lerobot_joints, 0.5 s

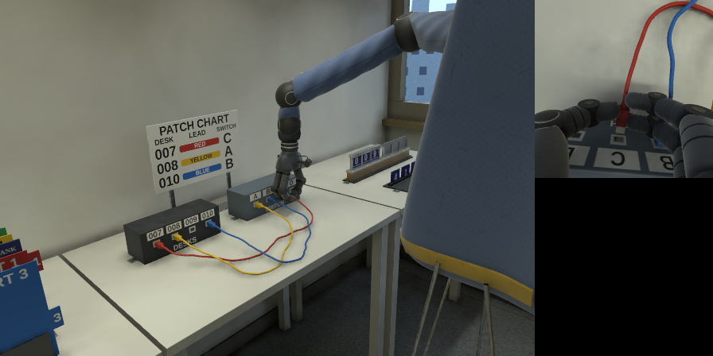R joints 95 38 -118 93 -64 3 50, 809 -271 46, 1 2 -100, -8 100 2, 6, tips 0 -16 159, 15 11 159, -15 14 160. Torso joints 704. Base. Camera -127 712 565, 69 -65 -31, -70 -72 -5
{"j1.pos": 95.4, "j2.pos": 38.2, "j3.pos": -118.0, "j4.pos": 92.7, "j5.pos": -63.8, "j6.pos": 3.0, "j7.pos": 49.5, "grip.pos": 4, "thumb_x.pos": 0.0, "thumb_y.pos": -16.4, "thumb_z.pos": 158.6, "index_x.pos": 15.2, "index_y.pos": 10.6, "index_z.pos": 159.4, "middle_x.pos": -15.2, "middle_y.pos": 13.6, "middle_z.pos": 160.3, "t1.pos": 704.2, "forward.pos": 0.0, "left.pos": 0.0, "turn_left.pos": 0.0}

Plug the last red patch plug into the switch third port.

{"j1.pos": 95.2, "j2.pos": 38.2, "j3.pos": -117.8, "j4.pos": 91.4, "j5.pos": -63.7, "j6.pos": 4.5, "j7.pos": 48.0, "grip.pos": 0, "thumb_x.pos": 0.0, "thumb_y.pos": 5.5, "thumb_z.pos": 143.4, "index_x.pos": 15.2, "index_y.pos": -5.7, "index_z.pos": 149.3, "middle_x.pos": -15.2, "middle_y.pos": -6.3, "middle_z.pos": 149.0, "t1.pos": 704.2, "forward.pos": 0.0, "left.pos": 0.0, "turn_left.pos": 0.0}
